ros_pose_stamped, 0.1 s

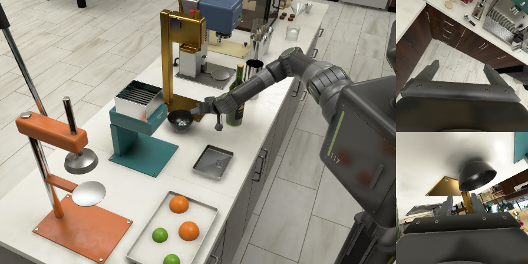R 287 -718 998, 28 -72 -63, 95 14 26, 44. L 457 626 1476, 47 48 -74, 86 -45 25, 110. Camera 770 474 1972, -29 -71 -65, -94 35 3
right_pose: {position: {x: 0.2865, y: -0.7176, z: 0.9980}, orientation: {x: 0.630, y: 0.647, z: -0.178, w: 0.390}}
right_gripper: {position: 0.0439}
left_pose: {position: {x: 0.4574, y: 0.6260, z: 1.4757}, orientation: {x: -0.775, y: -0.521, z: -0.350, w: 0.071}}
left_gripper: {position: 0.1100}

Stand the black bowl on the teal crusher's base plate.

right_pose: {position: {x: 0.2841, y: -0.7338, z: 0.9852}, orientation: {x: 0.636, y: 0.637, z: -0.197, w: 0.390}}
left_pose: {position: {x: 0.4575, y: 0.6260, z: 1.4757}, orientation: {x: -0.775, y: -0.521, z: -0.351, w: 0.071}}
